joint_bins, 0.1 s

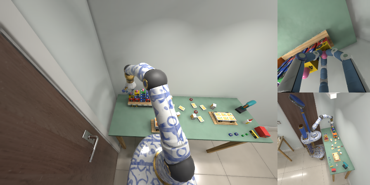R joints -23 45 7 76 -5 59 0, 562 257 165, 1 1 -100, 86 52 1, 12, tips 0 -13 146, 13 7 146, -12 7 146. Torso joints 578. Base. Camera 18 156 800, 66 4 -75, 6 -100 0

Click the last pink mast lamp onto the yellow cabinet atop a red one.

128 128 128 128 128 127 128 1 128 128 128 128 128 128 128 128 128 128 128 128 128
